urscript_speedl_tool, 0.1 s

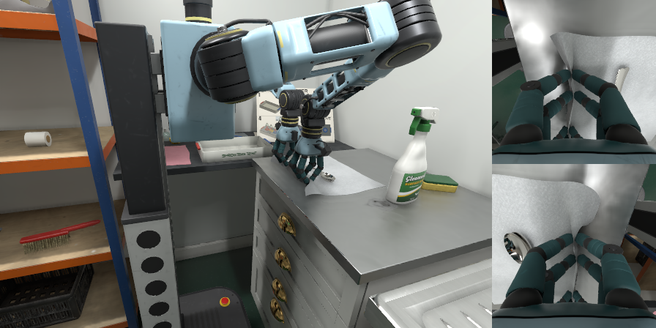R 199 323 695, 0 100 0, -94 0 -34, 0, tips 19 -7 131, 19 9 132, -19 12 131, -19 -3 131. L 157 323 830, 0 100 0, 94 0 35, 0, tips 18 4 131, 19 -12 131, -19 -9 130, -19 7 130. Base. Camera 1254, 1 38 93, 100 -3 0

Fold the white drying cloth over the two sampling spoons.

speedl(in_tool([-0.018, 0.091, 0.006, 0.00, 0.00, 0.00]), a=5) # right
rq_move(255) # right
set_thumb([0.000, 0.000, 0.000]) # right
set_index([0.000, 0.000, 0.000]) # right
set_middle([0.000, 0.000, 0.000]) # right
set_ring([0.000, 0.000, 0.000]) # right
speedl(in_tool([0.014, -0.086, 0.001, 0.00, 0.00, 0.00]), a=5) # left
rq_move(255) # left
set_thumb([0.000, 0.000, 0.000]) # left
set_index([0.000, 0.000, 0.000]) # left
set_middle([0.000, 0.000, 0.000]) # left
set_ring([0.000, 0.000, 0.000]) # left
set_base([0.000, 0.000, 0.00])
